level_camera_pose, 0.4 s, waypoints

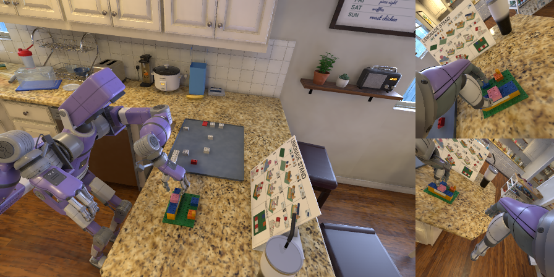R -336 537 383, 0 100 0, 96 0 -28, 96, tips 15 -12 123, 21 106 124, 4 106 125, -13 107 122. L -81 677 573, 1 100 -3, -99 1 13, 41, tips 15 -19 124, 24 -75 126, 6 -75 125, -10 -40 63. Base. Camera 782, 5 58 81, 100 -8 0
R416634346500600500596500472096t500500500i500500500m500500500r500500500 L480669393501600497401501513041t500500500i500500500m500500500r500500500 B500500500

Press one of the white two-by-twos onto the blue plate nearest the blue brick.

L480670431500600499401500513040t500499500i500501499r500500503
